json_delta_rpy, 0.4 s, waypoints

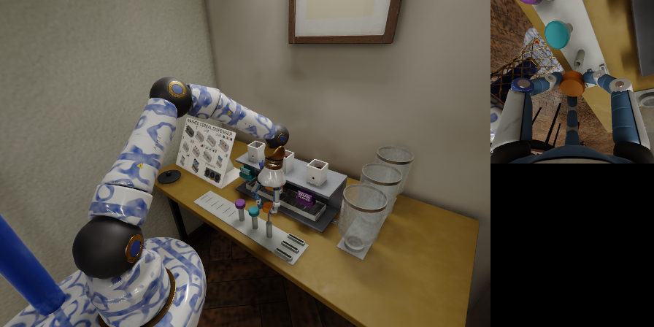R 514 -42 151, -22 2 -98, 41 -90 -11, 36, tips 0 -26 146, 24 14 146, -22 13 146. Base. Camera -14 -400 716, 65 55 -52, 60 -79 -8

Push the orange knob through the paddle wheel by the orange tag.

{"arm": {"position": {"x": 6.4, "y": 5.4, "z": 33.0}, "rotation": {"roll": -3.3, "pitch": -3.3, "yaw": -1.5}, "grip": 0.15, "thumb": {"thumb_x": 0.0, "thumb_y": 16.1, "thumb_z": -7.1}, "index": {"index_x": -19.8, "index_y": -10.9, "index_z": -10.0}, "middle": {"middle_x": 19.1, "middle_y": -12.8, "middle_z": -10.0}}, "base": {"forward": 0.2, "left": -0.1, "turn_left": 0.0}}
